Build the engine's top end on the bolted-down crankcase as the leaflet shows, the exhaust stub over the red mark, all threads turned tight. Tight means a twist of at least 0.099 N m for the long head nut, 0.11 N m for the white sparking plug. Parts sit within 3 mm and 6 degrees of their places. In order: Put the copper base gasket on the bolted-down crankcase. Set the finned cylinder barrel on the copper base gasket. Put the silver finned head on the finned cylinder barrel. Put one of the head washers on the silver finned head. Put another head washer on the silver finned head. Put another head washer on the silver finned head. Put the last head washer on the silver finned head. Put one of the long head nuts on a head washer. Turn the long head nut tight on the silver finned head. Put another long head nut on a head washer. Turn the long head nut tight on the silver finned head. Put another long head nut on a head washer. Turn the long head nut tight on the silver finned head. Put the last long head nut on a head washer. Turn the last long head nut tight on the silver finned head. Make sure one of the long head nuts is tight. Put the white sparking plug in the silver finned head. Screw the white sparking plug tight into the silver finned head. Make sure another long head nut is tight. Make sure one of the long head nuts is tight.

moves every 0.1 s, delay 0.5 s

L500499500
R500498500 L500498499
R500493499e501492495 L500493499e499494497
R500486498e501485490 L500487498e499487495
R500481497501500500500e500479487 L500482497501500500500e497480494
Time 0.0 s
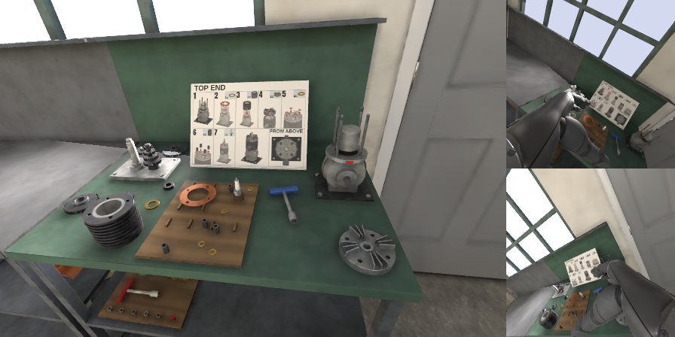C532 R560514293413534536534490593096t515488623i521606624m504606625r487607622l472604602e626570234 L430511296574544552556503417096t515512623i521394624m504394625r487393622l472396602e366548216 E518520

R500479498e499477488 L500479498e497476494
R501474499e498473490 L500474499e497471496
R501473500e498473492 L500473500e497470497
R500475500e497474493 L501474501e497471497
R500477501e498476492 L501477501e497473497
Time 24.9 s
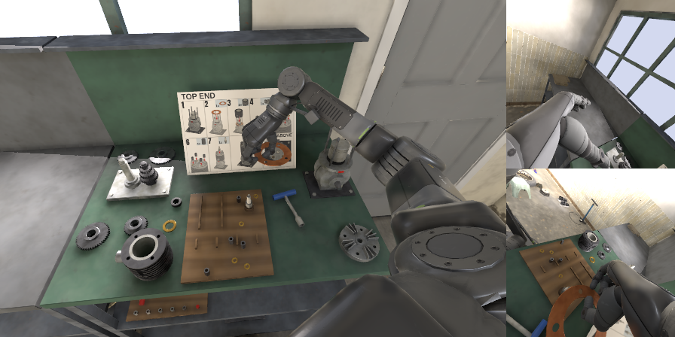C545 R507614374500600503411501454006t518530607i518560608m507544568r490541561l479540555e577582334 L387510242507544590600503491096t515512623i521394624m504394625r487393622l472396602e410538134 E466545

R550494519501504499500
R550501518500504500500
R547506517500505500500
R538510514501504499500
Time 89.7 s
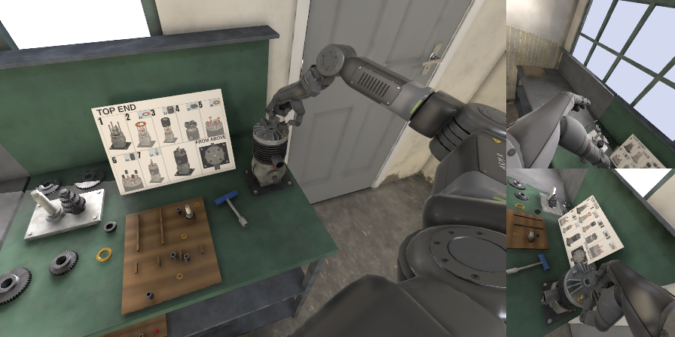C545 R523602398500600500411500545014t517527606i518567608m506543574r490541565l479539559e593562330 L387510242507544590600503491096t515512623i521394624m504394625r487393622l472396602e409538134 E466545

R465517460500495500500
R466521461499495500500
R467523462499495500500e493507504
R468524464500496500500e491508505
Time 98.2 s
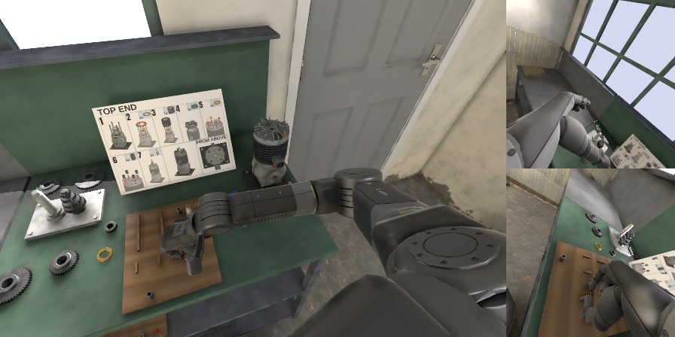C545 R456649321500600501401500514004t518532607i519559608m507544564r490543557l478541552e557599331 L387510242507543590600503491096t515512623i521394624m504394625r487393622l472396602e410538134 E466545

R522470541500505500500e519474504
R523472540500505500500
R523472541500505500500
R522474541499504500500
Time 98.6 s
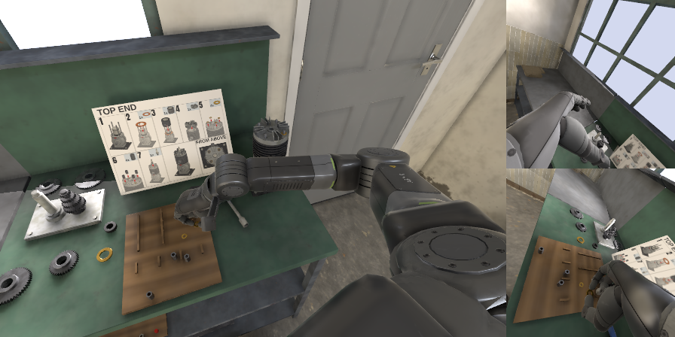C545 R465635336500600500402500521004t518532607i519559608m507544564r490543557l478541552e566589335 L387510242507543590600503491096t515512623i521394624m504394625r487393622l472396602e409538134 E466545

R523475543500504499500
R523477544500505499500
R524479544500505500500
R524481545500505500500
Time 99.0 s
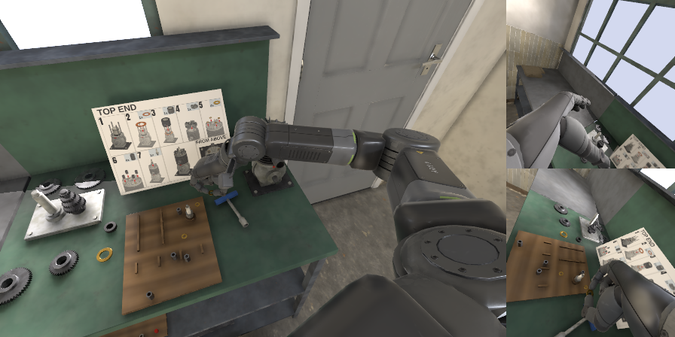C545 R474623352500600500404500527004t518532607i519559608m507544564r490543557l478541552e574579337 L387510242507543590600503491096t515512623i521394624m504394625r487393622l472396602e409538134 E466545

R525483545500504500500
R525487546500504500500
R526490547500505500500
R526495547500505500500
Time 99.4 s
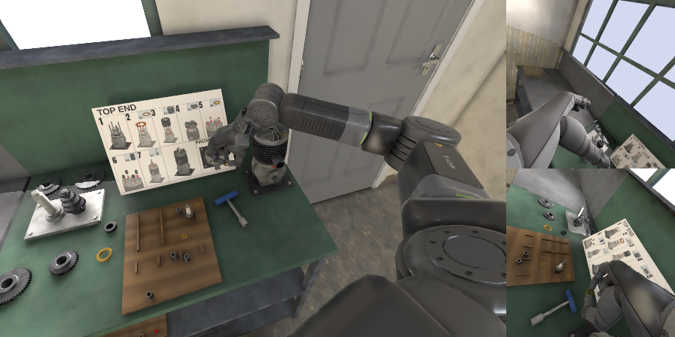C545 R483613370501600500406501534004t518532607i519559608m507544564r490543557l478541552e579572337 L387510242507543590600503491096t515512623i521394624m504394625r487393622l472396602e409538134 E466545

R524498545501505500500
R520502537501504499500e491496505
R514503527
R508502515
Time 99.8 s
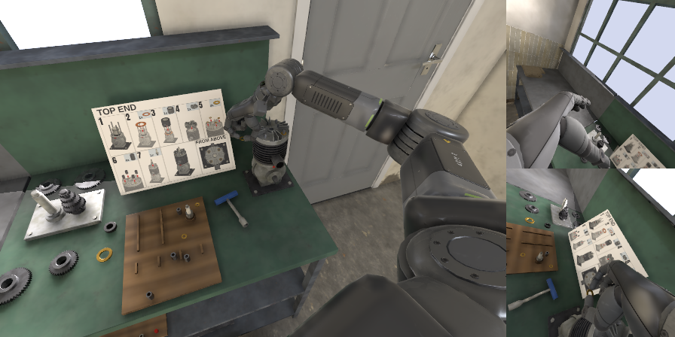C545 R494607388500600500408500539004t518532607i519559608m507544564r490543557l478541552e580569337 L387510242507544590600503491096t515512623i521394624m504394625r487393622l472396602e409538134 E466545

R502501505500501500500
hold
hold
hold
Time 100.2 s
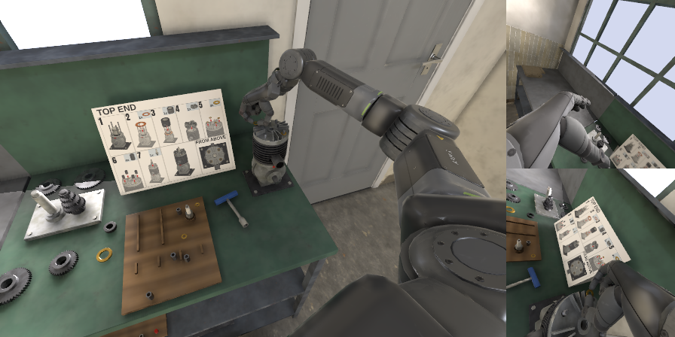C545 R503607405500600500411500545004t518532607i519559608m507544564r490543557l478541552e576568338 L387510242507544590600503491096t515512623i521394624m504394625r487393622l472396602e409538134 E466545

hold
hold
hold
R499499499
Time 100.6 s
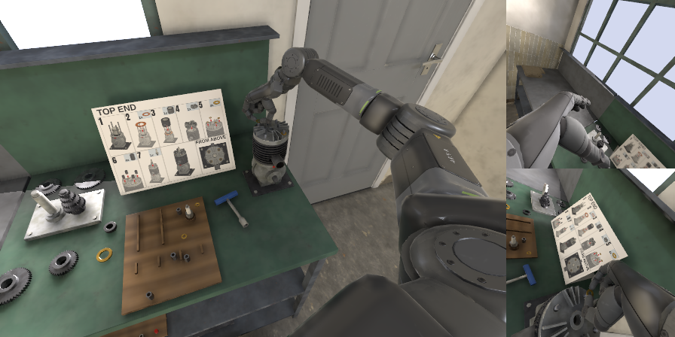C545 R504607407500600500411500546004t518532607i519559608m507544564r490543557l478541552e575568339 L387510242507544590600503491096t515512623i521394624m504394625r487393622l472396602e409538134 E466545

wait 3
R500500501
R501500502500499501500
R500501502
R500504501
R500506500
R500506500
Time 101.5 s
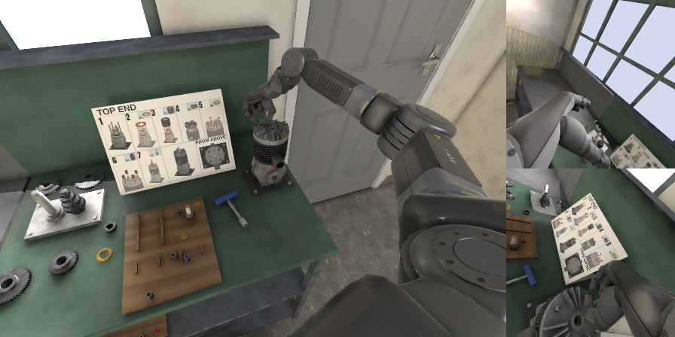C545 R504607407500600500411500546004t518532607i519559608m507544564r490543557l478541552e575568339 L387510242507544590600503491096t515512623i521394624m504394625r487393622l472396602e409538134 E466545

R500504500
hold
hold
hold
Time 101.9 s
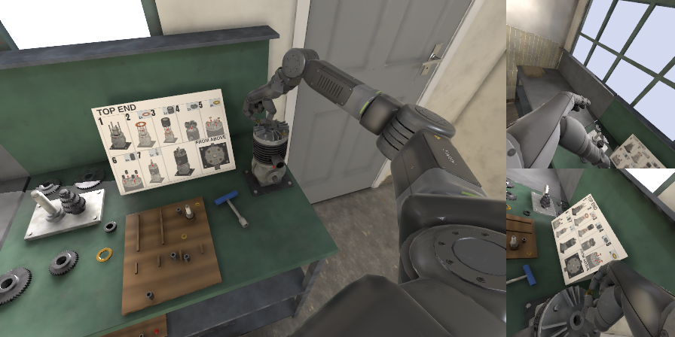C545 R504608407499600500411500545004t518532607i519559608m507544564r490543557l478541552e575568339 L387510242507544590600503491096t515512623i521394624m504394625r487393622l472396602e409538134 E466545

Rt500502499i500497499
Rt500499500i500499500
Ri500501500
Rt500498500i500502500
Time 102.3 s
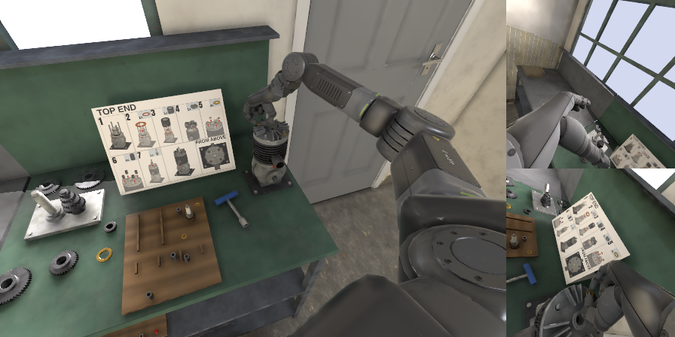C545 R505610407500600500411500545004t518532607i519559608m507544564r490543557l478541552e575569339 L387510242507544590600503491096t515512623i521394624m504394625r487393622l472396602e409538134 E466545

Rt500497500i500505500m500500501r500500501l500500501
Rt500494501i499508500m500499505r500500503l500499504
Rt500497500m500500506r500498506l500499503
Rm500500506r500499504l500500503
Rm500500505l500500502
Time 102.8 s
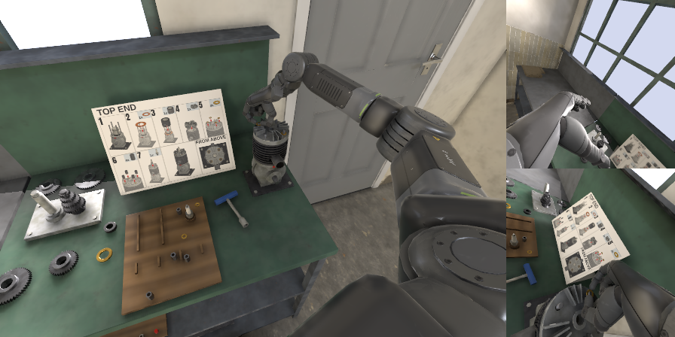C545 R505610407500600500411500545005t518532607i518559608m507544564r490543557l478541552e575569339 L387510242507544590600503491096t515512623i521394624m504394625r487393622l472396602e409538134 E466545

Rr500500502
R499492500m500500502l500500502
R499478500m500500501r500500502
R500475501r500500502
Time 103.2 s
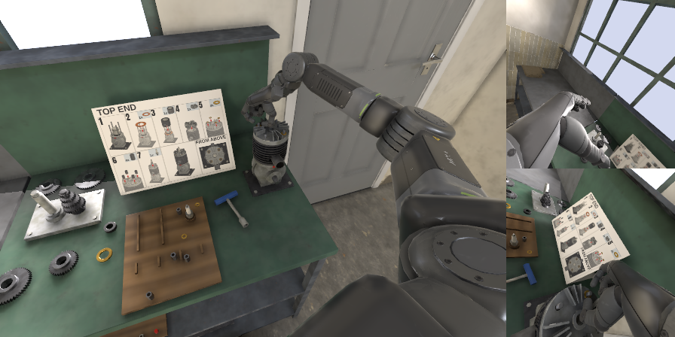C545 R505610407500600500411500545012t518527607i518565608m507544567r490542559l478540554e575569339 L387510242507544590600503491096t515512623i521394624m504394625r487393622l472396602e409538134 E466545

R500485500r500499501l501499501
Rr500499501
hold
Rl500499501
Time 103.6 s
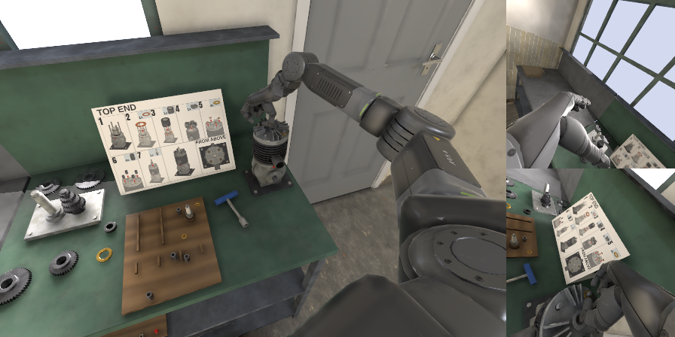C545 R504609407500600500411500545014t518527607i517567608m507544573r490541564l478540557e575569339 L387510242507544590600503491096t515512623i521394624m504394625r487393622l472396602e409538134 E466545

R498500499m500500501
R489501488500502500500
R478503476500505500500
R470507465500507499500
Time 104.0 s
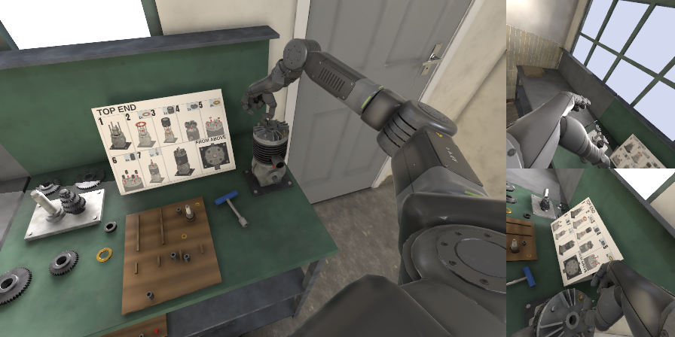C545 R504602407500600500411500545014t518527607i517567608m507544574r490540566l479539559e575567339 L387510242507544590600503491096t515512623i521394624m504394625r487393622l472396602e409538134 E466545

R466511460500508500500
R464514458500508500500e500504499
R463518458500509500500
R463519459500509500500
R465522459500509500500
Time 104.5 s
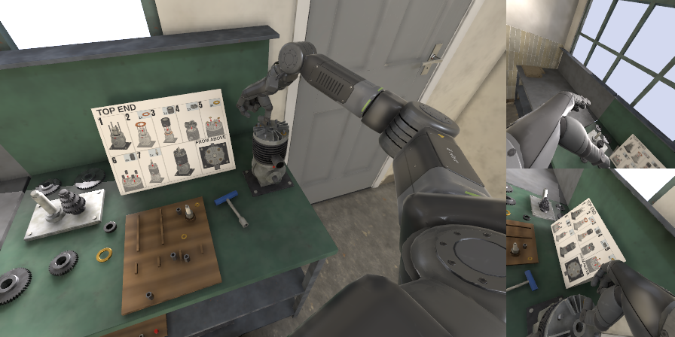C545 R500603402500600500412500548014t518527607i517567608m507544575r490540566l478539560e576567339 L387510242507544590600503491096t515512623i521394624m504394625r487393622l472396602e409538134 E466545

R466524460500509500500
R466527461499508500500
R467529462499508500500
R468531463500509500500
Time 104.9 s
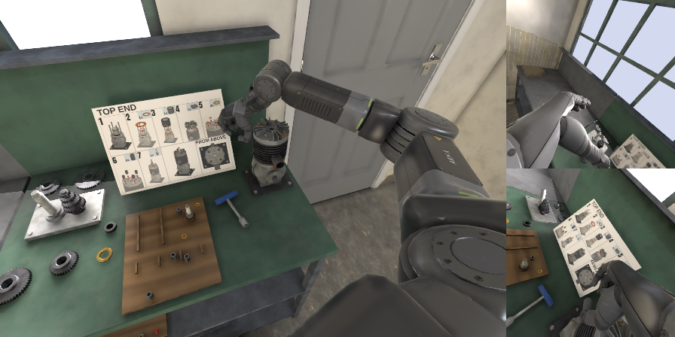C545 R488608388500600500417500556014t518527607i517567608m507544575r490540566l478539560e576570339 L387510242507544590600503491096t515512623i521394624m504394625r487393622l472396602e409538134 E466545

R469533465500509500500e467524498
R471535466500509500500e467524495
R473539469500509500500
R475543471500509500500
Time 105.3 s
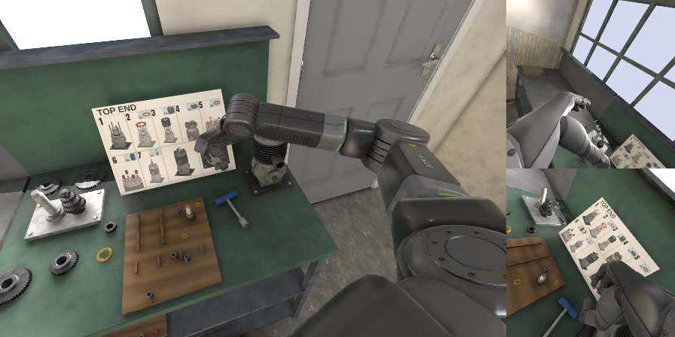C545 R472619369500600500426500567014t518527607i517567608m507544575r490540566l478539560e567577340 L387510242507544590600503491096t515512623i521394624m504394625r487393622l472396602e409539134 E466545

R479547476500508500500
R483549479500508500500
R490542487500507500500e483521486
R496532494500505500500
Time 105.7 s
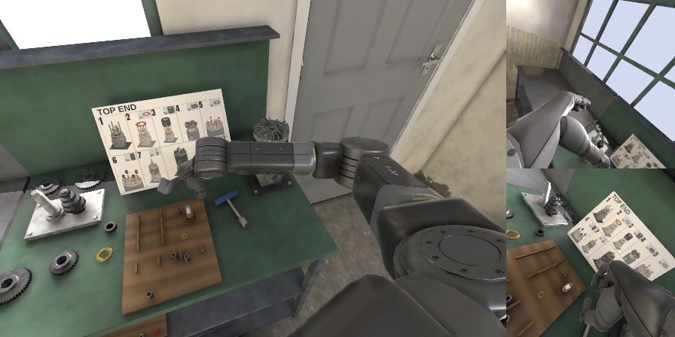C545 R459632354500600500435500576014t518527607i517567608m507544575r490540566l478539560e554587339 L387510242507544590600503491096t515512623i521394624m504394625r487393622l472396602e410538134 E466545

R500517500
hold
hold
hold
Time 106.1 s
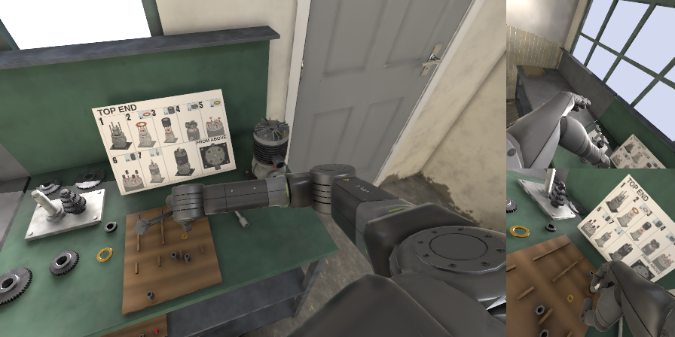C545 R450651343501600500445500584014t518527607i517567608m507544575r490540566l478539560e542600332 L387510242507544590600503491096t515512623i521394624m504394625r487393622l472396602e410539134 E466545

R500500501
R500501501
R500503501
R501504501500501501500
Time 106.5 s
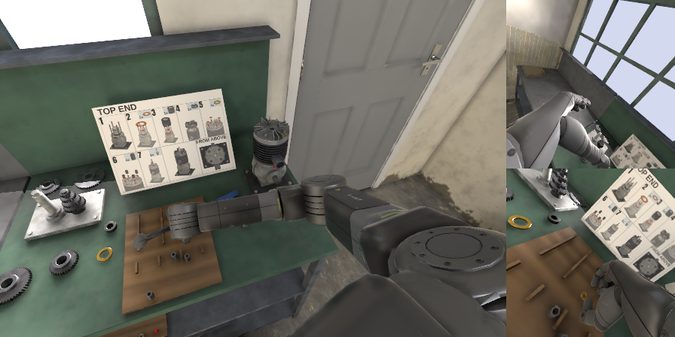C545 R448660341501600500449500586014t518527607i517567608m507544575r490540566l478539560e540603330 L387510242507544590600503491096t515512623i521394624m504394625r487393622l472396602e410538134 E466545

R501505501
R501505501
R501505501
R500505501
R500505501
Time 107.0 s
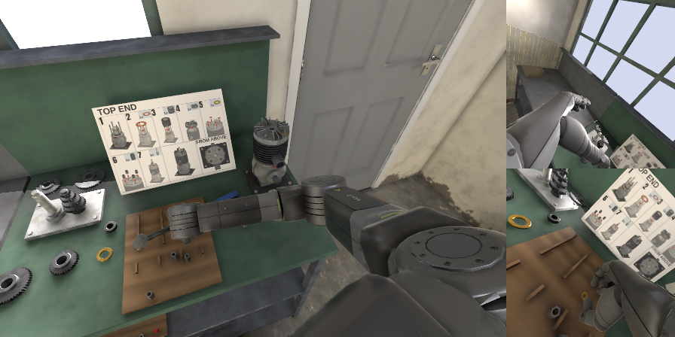C545 R448660342501600500449500586014t518527607i517567608m507544575r490540566l478539560e540603330 L387510242507543590600503491096t515512623i521394624m504394625r487393622l472396602e410538134 E466545

R500505500
R501505500
R501505501
R501505501
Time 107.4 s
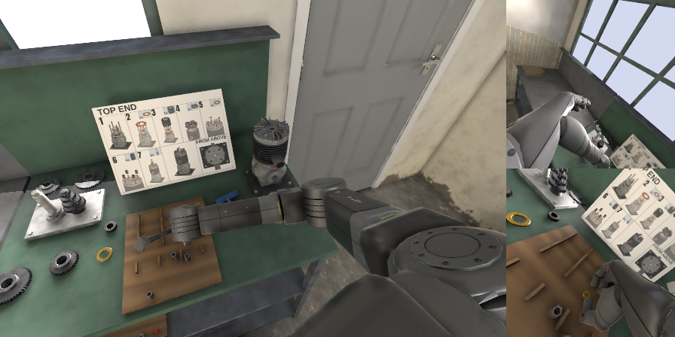C545 R448662342500600500450500586014t518527607i517567608m507544575r490540566l478539560e540604329 L387510242507543590600503491096t515512623i521394624m504394625r487393622l472396602e410538134 E466545

R500505501
R500505500
R500504500
R501500501
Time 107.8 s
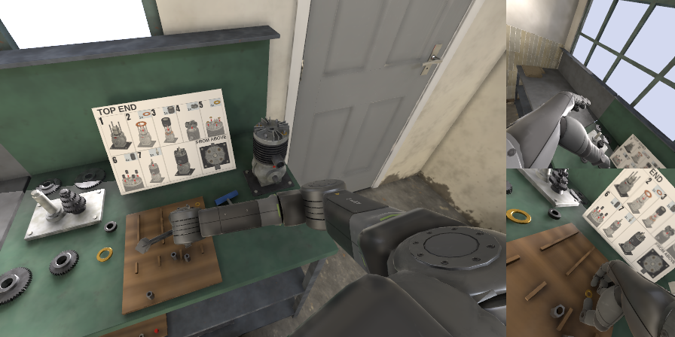C545 R448665341500600500450500586014t518527607i517567608m507544575r490540566l478539560e540605328 L387510242507543590600503491096t515512623i521394624m504394625r487393622l472396602e410538134 E466545

hold
R500500501
hold
hold
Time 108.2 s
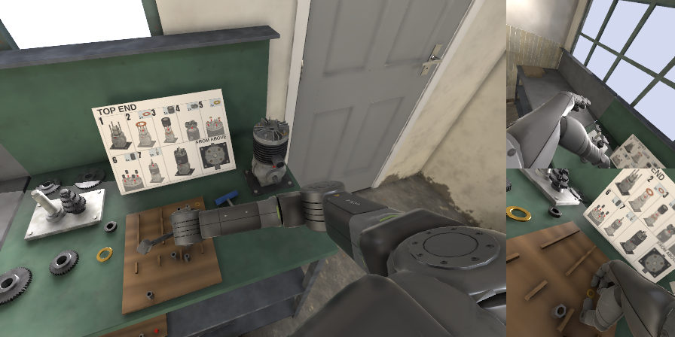C545 R448666342500600500450500586013t518527607i518567607m507544575r490540566l478539560e540606328 L387510242507543590600503491096t515512623i521394624m504394625r487393622l472396602e409538134 E466545

hold
Rt500503499i500497500
Rt500505499i500495500
Rt500504500
Rt500503500i501495500
Ri501495500
Rt500502500i501495500
Rt500498500i500499500
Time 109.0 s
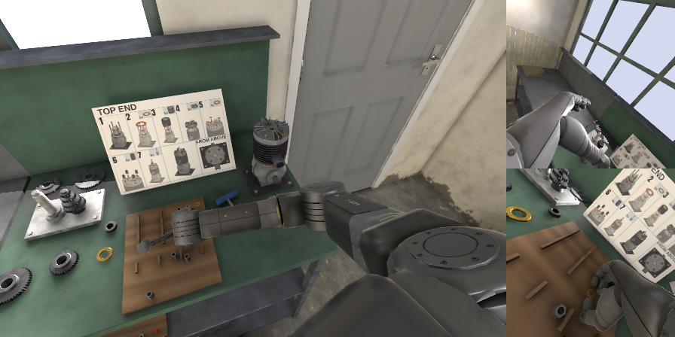C545 R448666342500600500450500586012t518528607i517567608m507544575r490540566l478539560e540606327 L387510242507543590600503491096t515512623i521394624m504394625r487393622l472396602e410538134 E466545

R501500500t500501498i500498498m500500498r500500499l501501499
R501499500t500503498i500497498m500500497r500500497l501501497
R501495501t500504498i500496498m500500497
R500491502m500500497r500500497l500500497
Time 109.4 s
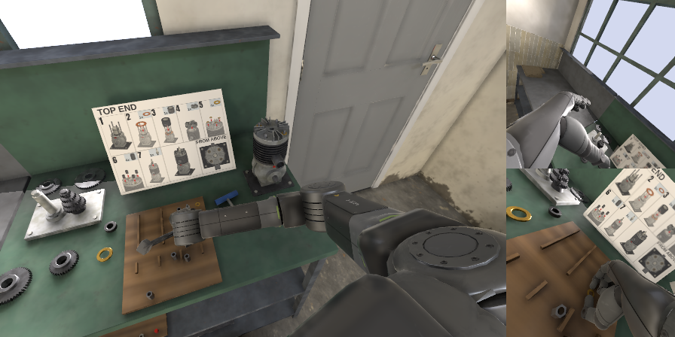C545 R448666342500600500450500586005t518532606i518560608m507544575r490540566l478539560e540606327 L387510242507543590600503491096t515512623i521394624m504394625r487393622l472396602e410538134 E466545

R500485501i501495498m500500497r500500497
R500482501m500500497r500500497l500500498
R501483501m500500497r500500497l501501498
R501487501
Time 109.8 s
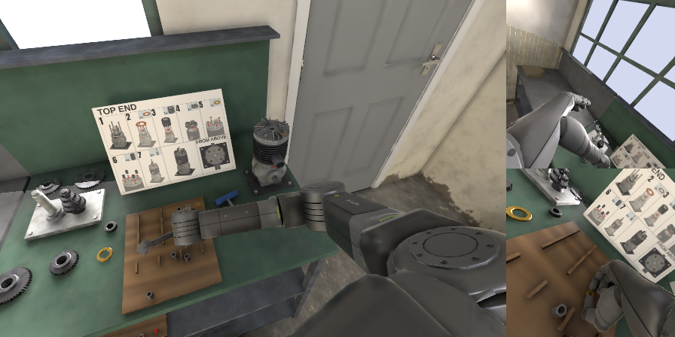C545 R448666341500600500450500586005t517532606i518560607m507544573r490540565l479539558e540606327 L387510242507543590600503491096t515512623i521394624m504394625r487393622l472396602e410538134 E466545

R501493501t500502499m500500497r500501498l500501498
hold
R500500501
Rt500503498m500501499r499501499
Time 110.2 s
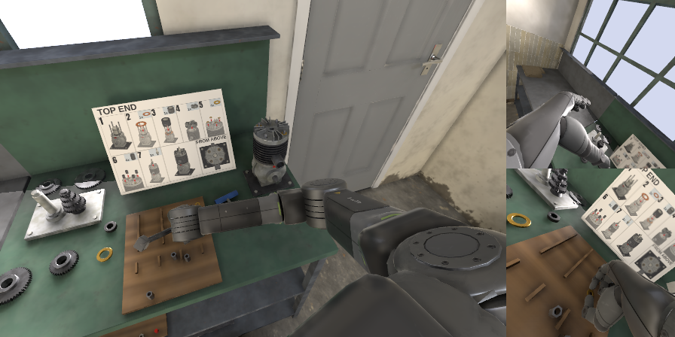C545 R448661341500600500450500586004t518532606i518560608m507544569r490540561l479540555e540604329 L387510242507543590600503491096t515512623i521394624m504394625r487393622l472396602e410538134 E466545

hold
R502491502500502500500
R503476504500505500500
R508463509500509500500e500487510
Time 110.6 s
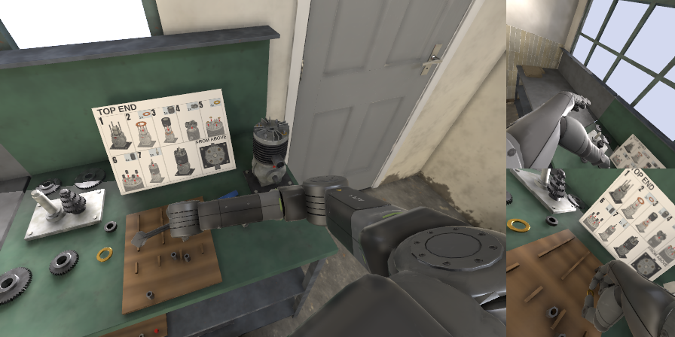C545 R448657342500600500450500586005t518532607i518560608m507544565r490541558l479541553e540603329 L387510242507543590600503491096t515512623i521394624m504394625r487393622l472396602e410538134 E466545

R514457514500511500500e503483512
R519455520500512500500
R523457523500512500500
R526460526500512499500
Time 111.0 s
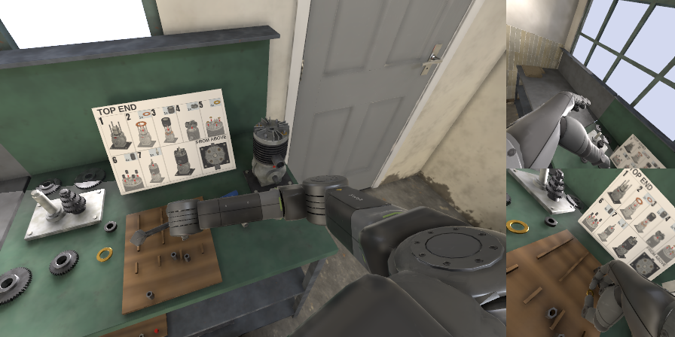C545 R449655342500600500451500587005t518532607i518560608m507545564r490542558l478541553e540603330 L387510242507543590600503491096t515512623i521394624m504394625r487393622l472396602e410538134 E466545

R528463529499513499500
R529466530499513500500
R530469531500512500500e518481509
R532471532500512500500
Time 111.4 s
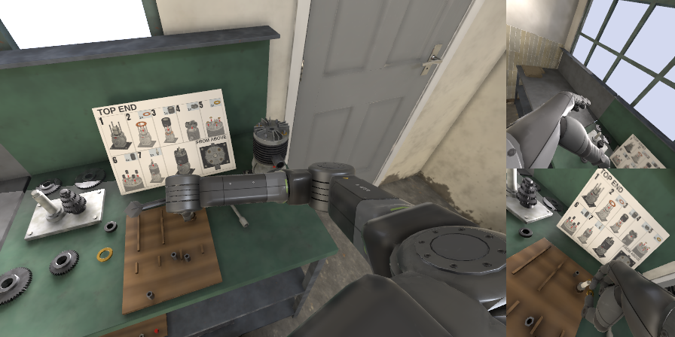C545 R455638348499600501465499594005t518532607i518560608m507545564r490542558l478541553e542597334 L387510242507543590600503491096t515512623i521394624m504394625r487393622l472396602e410538134 E466545

R533473533500512500500
R534474534500512500500
R534477535500512499500
R536479536500513499500
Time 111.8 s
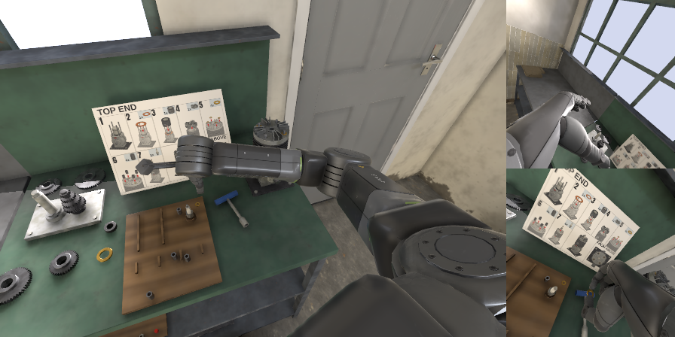C545 R465624358500600500481500598005t518532607i518560608m507545564r490542558l478541553e548591337 L387510242507543590600503491096t515512623i521394624m504394625r487393622l472396602e410538134 E466545

R536482536500512500500e517485502
R536485537500512500500e518486501
R536487537500512500500e514487501
R537491537500512500500
